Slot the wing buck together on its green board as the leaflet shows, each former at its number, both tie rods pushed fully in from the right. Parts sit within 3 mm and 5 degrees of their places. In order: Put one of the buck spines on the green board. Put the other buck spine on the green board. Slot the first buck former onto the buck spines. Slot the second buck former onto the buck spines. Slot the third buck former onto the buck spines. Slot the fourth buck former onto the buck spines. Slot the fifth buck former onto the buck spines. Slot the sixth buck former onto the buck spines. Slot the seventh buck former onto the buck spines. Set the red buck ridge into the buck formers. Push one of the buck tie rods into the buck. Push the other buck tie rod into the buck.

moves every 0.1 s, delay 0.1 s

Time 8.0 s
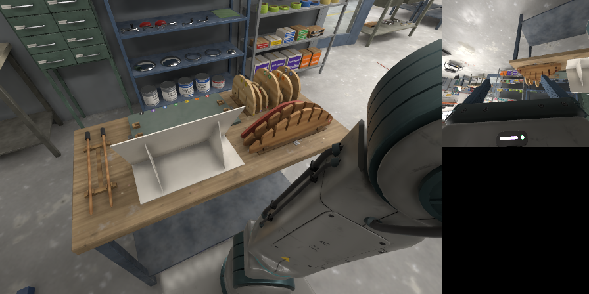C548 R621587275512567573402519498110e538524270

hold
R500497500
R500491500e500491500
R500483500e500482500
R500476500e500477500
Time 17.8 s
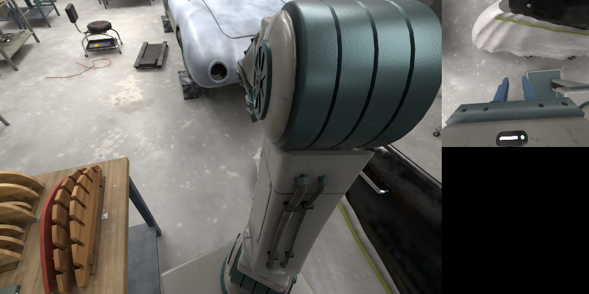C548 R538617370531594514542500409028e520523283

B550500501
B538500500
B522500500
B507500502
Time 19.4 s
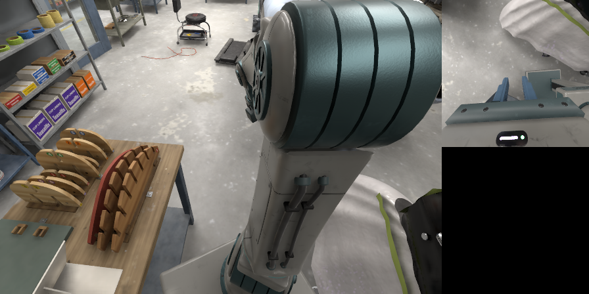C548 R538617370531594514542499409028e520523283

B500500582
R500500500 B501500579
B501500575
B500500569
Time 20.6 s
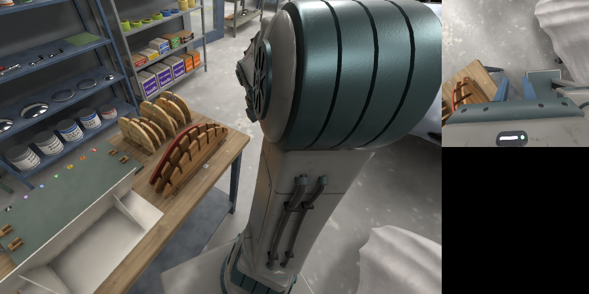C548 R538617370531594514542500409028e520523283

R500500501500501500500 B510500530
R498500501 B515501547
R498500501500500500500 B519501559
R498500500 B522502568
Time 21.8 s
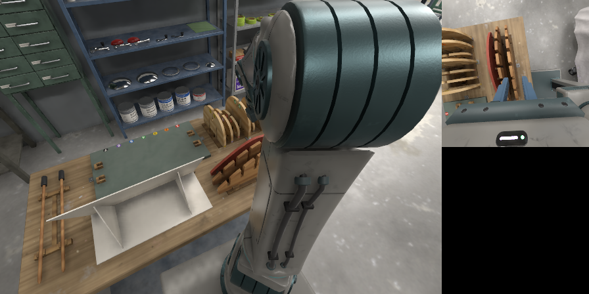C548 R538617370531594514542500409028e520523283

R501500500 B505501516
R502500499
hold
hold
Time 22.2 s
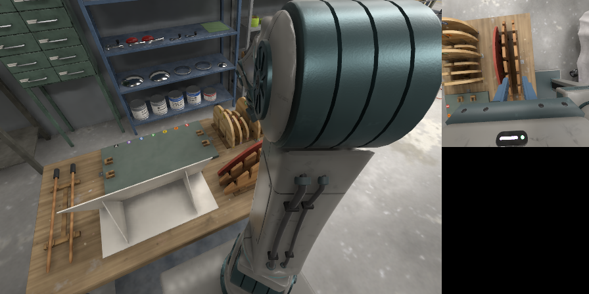C548 R538617370531594514542500409028e520523283

hold
hold
R502501501 B500500500
R510509505
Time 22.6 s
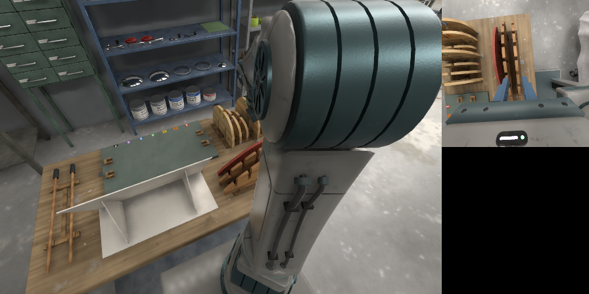C548 R539617370531594514542500409028e520523283

R520518510
R531529514
R537535514
R539539512
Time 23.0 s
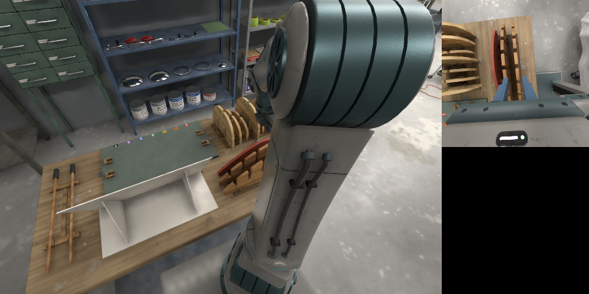C548 R550628375531594514542499409028e527525293

R539538509
R532531505
R524522502
R512511501
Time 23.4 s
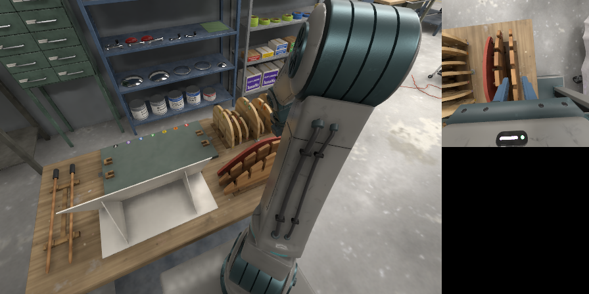C548 R563642378531594514542500409028e534528304

hold
hold
hold
R498510502
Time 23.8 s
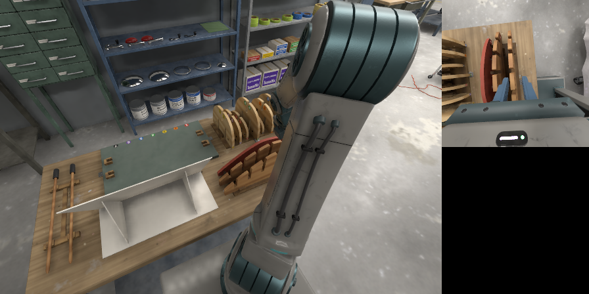C548 R564642378531594514542500409028e535528304

R496520504500499500500
R495528505
R497528504500499499500
R498525502
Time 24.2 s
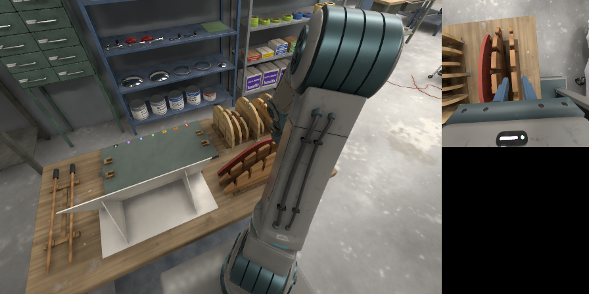C548 R563652380531594514543499410028e536532312

R499521501e505508515
R500517500
R501515499
R500509500
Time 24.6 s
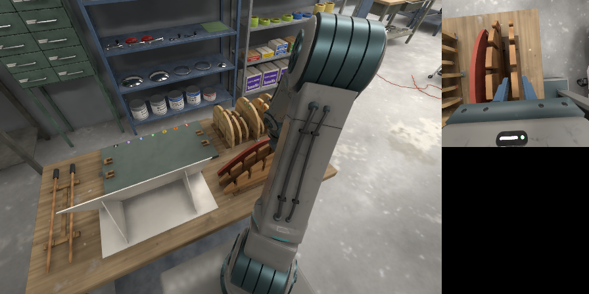C548 R562660380531594514543499410028e538535318

hold
hold
R500500500500500500472
hold
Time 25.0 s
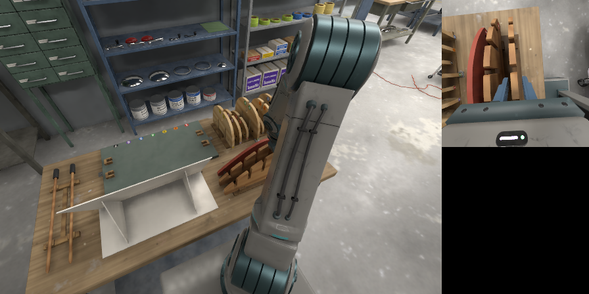C548 R562661380531594514543499410016e538535319

hold
hold
R500498499
R500491499
R500480500
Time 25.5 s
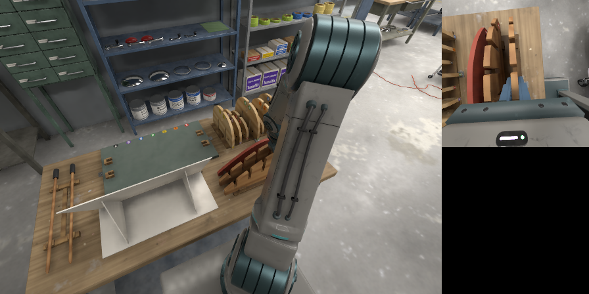C548 R562660379532594514543499410012e538535317

R500467500
R500457499
R499450500
R499445500
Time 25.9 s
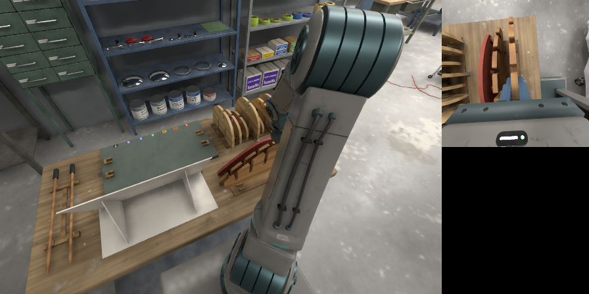C548 R562644379531594514543499410012e535529306

R497443502
R494444504
R485450511
R475457518
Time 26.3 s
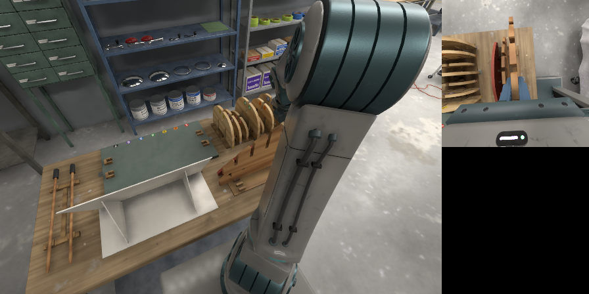C548 R559621382531594514543499410012e529525296

R465470526
R459483531500500501500
R456493532e504507526
R454498531
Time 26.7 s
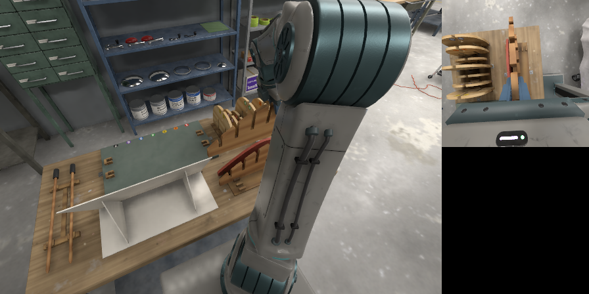C548 R543613393531594514543499410012e529527302

R452500527
R448501523
R446502518
R446502513500500501500
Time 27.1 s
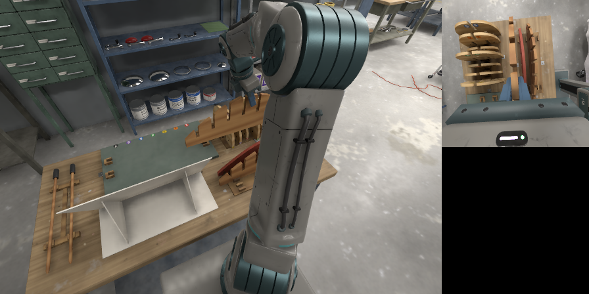C548 R522614403531594514542499409012e526531314

R445502507
R444503502
R444503498500499501500e486508514
R445503497
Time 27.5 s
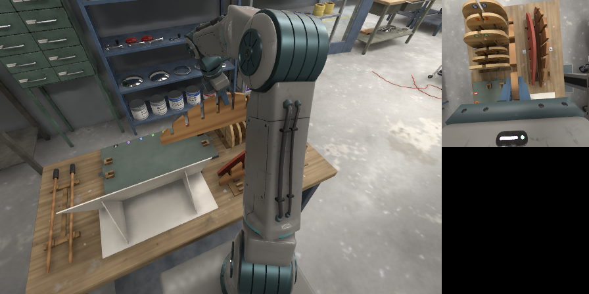C548 R499615405531594514543499410012e520535321

R446503496
R444503495500500501500
R443503494
R444503494
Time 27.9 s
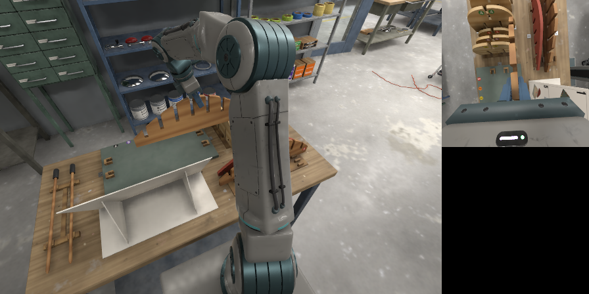C548 R476617403530594514542500409012e510539327

R445503495e475515516
R445504496e474517516
R445504496e471519514
R447505495500499501500e469521512
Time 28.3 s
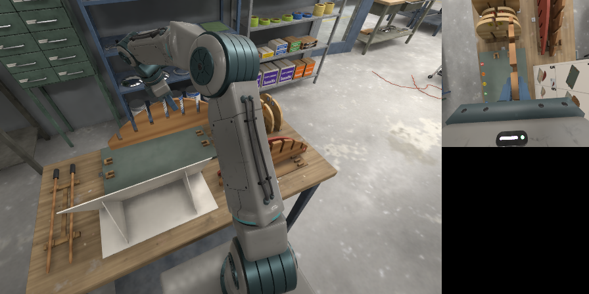C548 R453619401530594514542500409012e498546333

R458512496
R471521497500500501500
R486528499
R495532500
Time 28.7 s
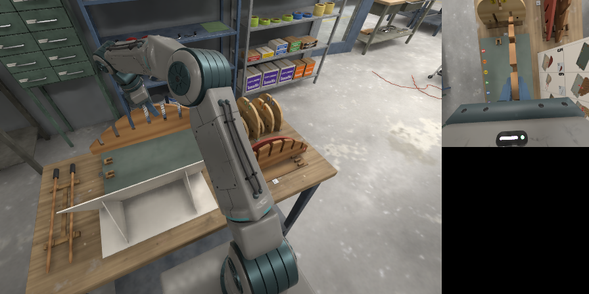C548 R439627400530594514542500409012e489553337

R500533500
R501532500
R501532499
R500532499
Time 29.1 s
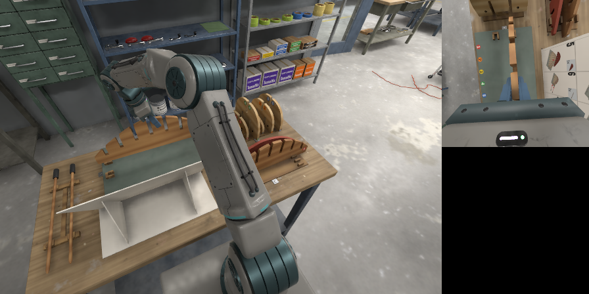C548 R439641400529595514543500410012e488557340

R500529500e499511510
R500524500
R501514500
hold
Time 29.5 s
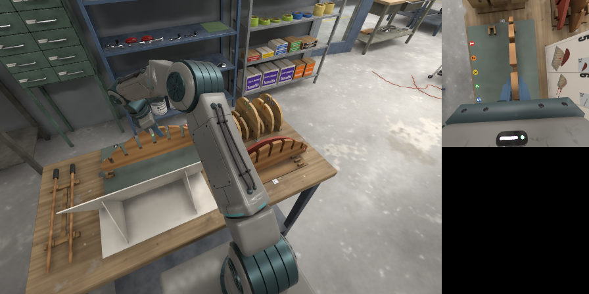C548 R439652400529595514543500410012e487561343

hold
hold
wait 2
R501503500
R501508501
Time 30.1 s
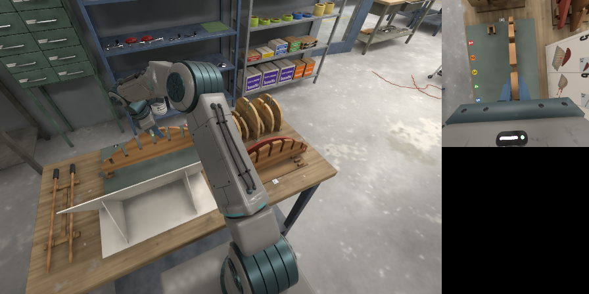C548 R439652400529595514543500410012e487561343

R501511501
R501509500
R503506500
R504502501
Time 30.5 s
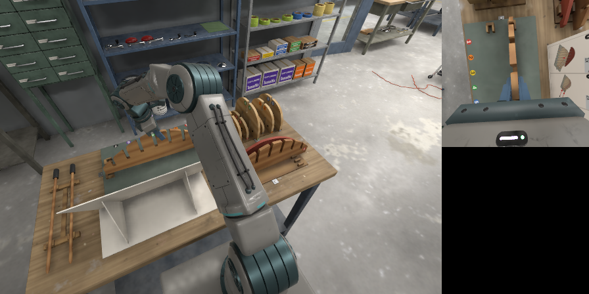C548 R440656400529595514543500410012e487562344

R503502501
R500502500500500499500
R499503499
R498503499501500498500
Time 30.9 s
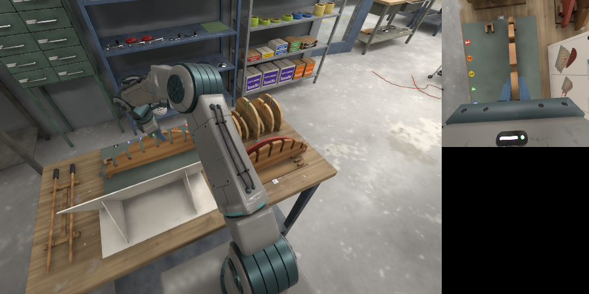C548 R440658400530594514543500410012e486563344

R498502499
R498501499
hold
hold
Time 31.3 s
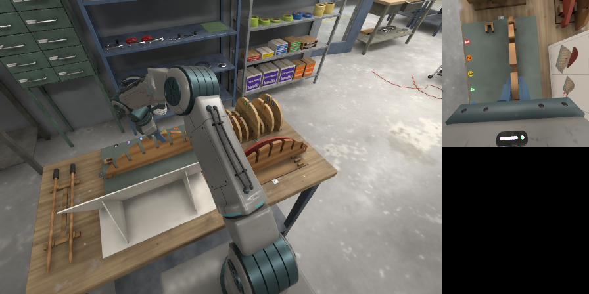C548 R440659400532594515543500410012e485564344

R500501500500500500516
hold
hold
hold
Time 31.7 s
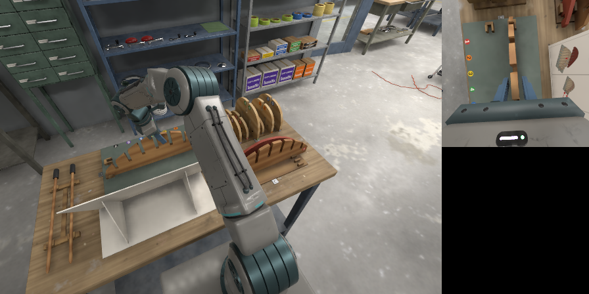C548 R440659400532594515543500410028e485564344

R500498499
R500489499
R501477500
R505464500
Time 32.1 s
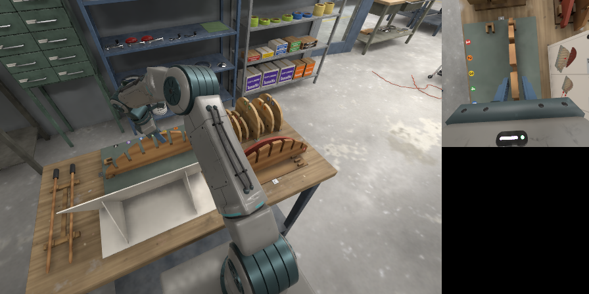C548 R440655400532594515543500410028e485562343

R511459499
R527468497e524476489
R543483496e532475490
R554495497e534476489
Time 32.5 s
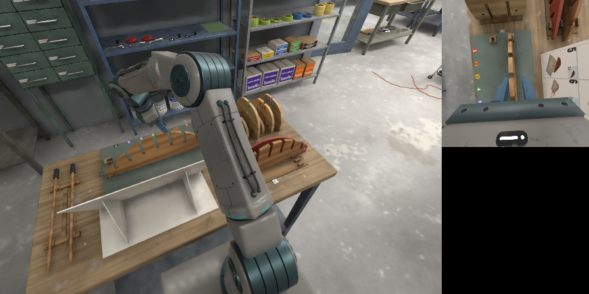C548 R450642399531594515543500410028e495552338

R555499496e532478486
R554500495e530480485
R554499495e528481485
R555500496e527483485
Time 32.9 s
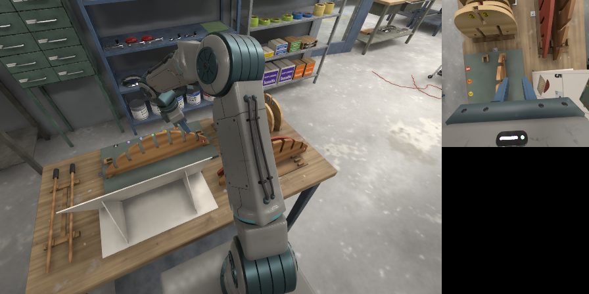C548 R473642397531594515543500410028e507543332

R555501496
R554501495
R554500495
R554501496
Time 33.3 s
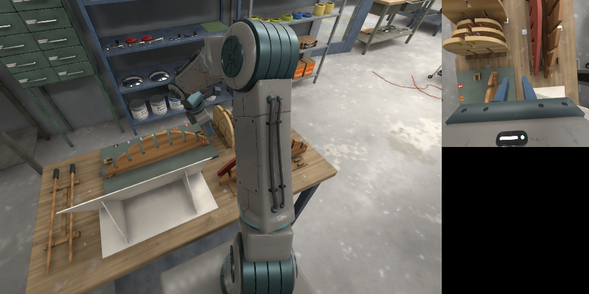C548 R496642396531594515543500410028e517537325

R554502496
R554503495e521493488
R554502495
R554503496
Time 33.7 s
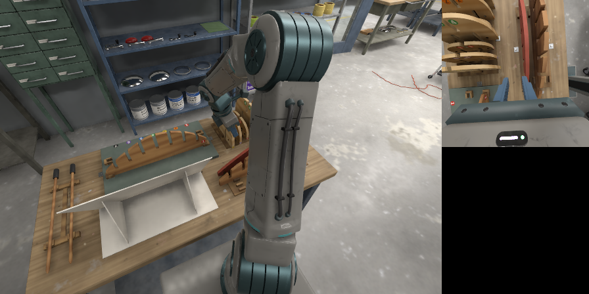C548 R518643394531594515543500410028e525534320

R554503496
R554504495
R554504495
R553504495
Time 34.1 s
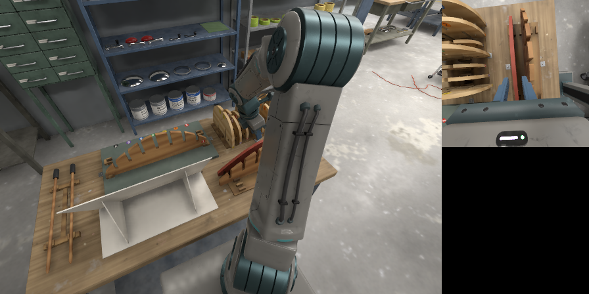C548 R541645392531594515543500410028e532533316

R550504496e519502497
R537509497
R522513498
R509510500
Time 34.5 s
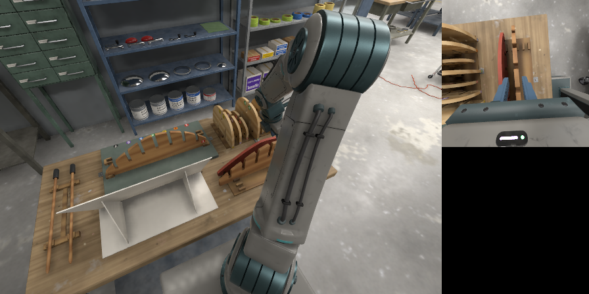C548 R557648391531594515543500410028e538534316

hold
hold
hold
hold
R499510500
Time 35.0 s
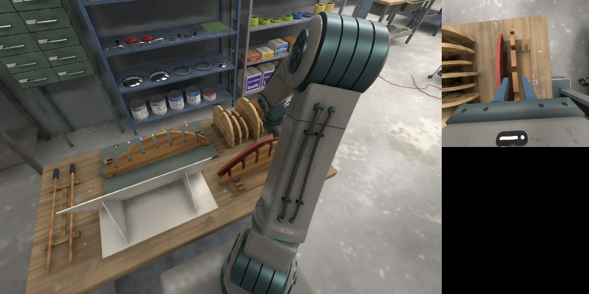C548 R558649391531594515543500410028e538534317

R499519500
R499522500
R499519500
R499517500
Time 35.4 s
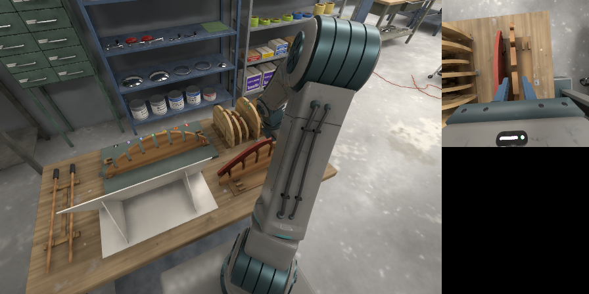C548 R557656390531594515543500410028e539537322

R500515500
R500509500
hold
hold
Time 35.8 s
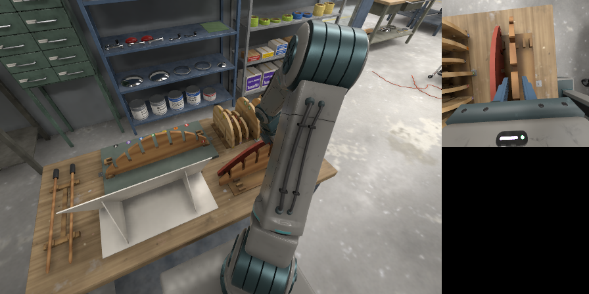C548 R557661391531594515543500410028e538539325

R500500500500500500472
hold
hold
hold
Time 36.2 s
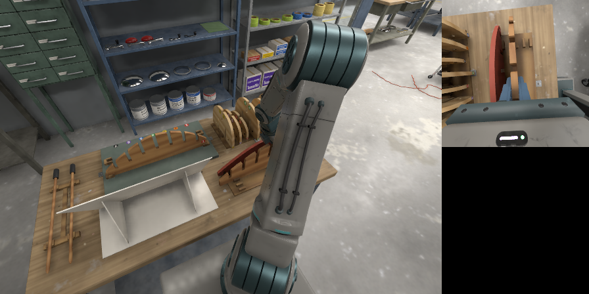C548 R557661391531594515543500410012e538539325

R500498500
R500490500
R500480500
R500467500e501488479
R500456500e499486473
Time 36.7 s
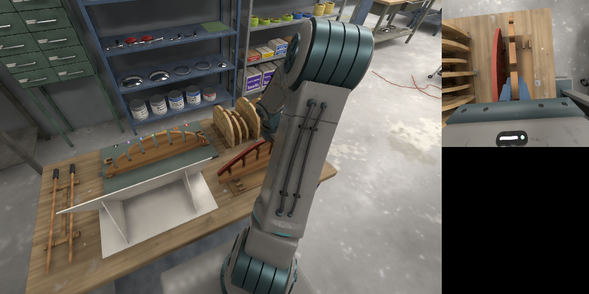C548 R557654390531594515543500410012e538536320

R500447500e495484469
R498444500
R490445504
R481450508
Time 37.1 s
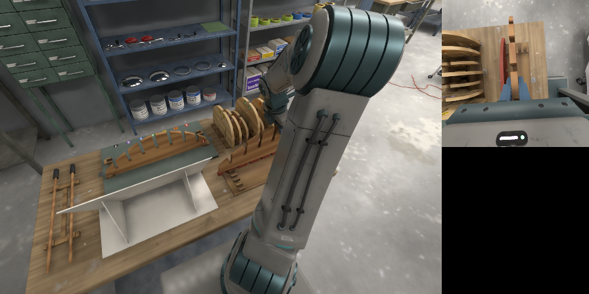C548 R556632391531594515543500410012e535530308

R466462514500500500500
R456476518
R448489520500500501500
R446494519
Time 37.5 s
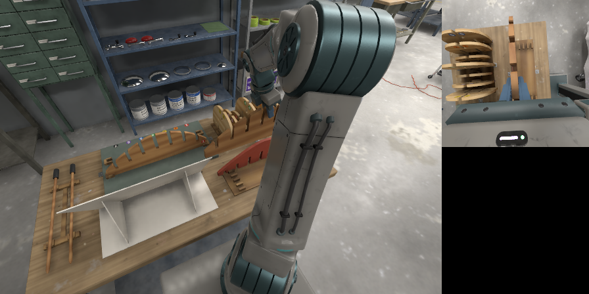C548 R539621398531594514543500410012e530530309

R446496517e493508521
R445496515
R445497513
R443497511
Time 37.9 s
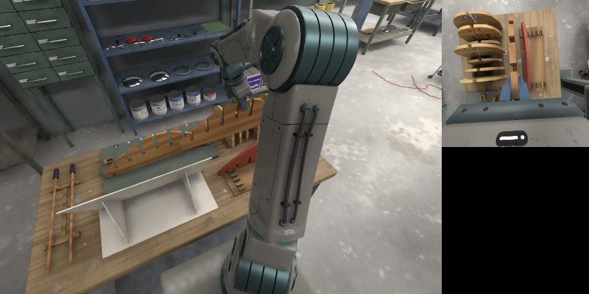C548 R516620404531594514543500410012e526533318

R443496509500500501500
R444496509
R445497509
R444497509
